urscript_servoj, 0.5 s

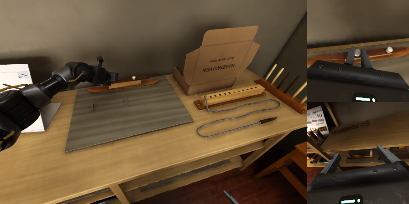R joints -8 54 -98 106 75 4 -148, 226 -295 609, 88 32 -34, 34 -94 0, 110. L joints 78 21 -76 64 -39 -33 -82, 825 156 884, 78 -15 -61, -19 -98 0, 19. Torso joints 631. Base. Camera 132 -9 1331, 72 -8 -69, -10 -99 0
servoj([-0.1467, 0.9343, -1.7065, 1.8442, 1.3105, 0.0679, -2.5887]) # right
rq_move(0) # right
servoj([1.3646, 0.3640, -1.3312, 1.1096, -0.6850, -0.5796, -1.4392]) # left
rq_move(212) # left
set_torso([0.631])
set_base([0.000, 0.000, 0.0000])

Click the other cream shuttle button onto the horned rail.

servoj([-0.1428, 0.9355, -1.7059, 1.8464, 1.3055, 0.0623, -2.5879]) # right
servoj([1.3320, 0.3532, -1.3554, 1.0765, -0.6243, -0.5629, -1.4693]) # left
rq_move(255) # left
set_base([0.000, 0.000, 0.0003])
